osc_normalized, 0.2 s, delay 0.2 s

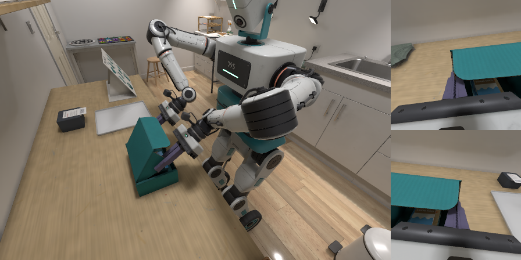R 509 -89 914, 84 -3 -54, -5 -100 -2, 2. L 513 121 913, 84 1 -54, 2 -100 2, 2. Base. Camera 579 553 1404, -35 -71 -61, -89 45 0

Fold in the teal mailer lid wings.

[0.000, 0.000, 0.000, 0.000, 0.000, 0.000, 1.00, 0.000, 0.000, 0.000, 0.000, 0.000, 0.000, 0.74, 0.000, 0.000, 0.000]
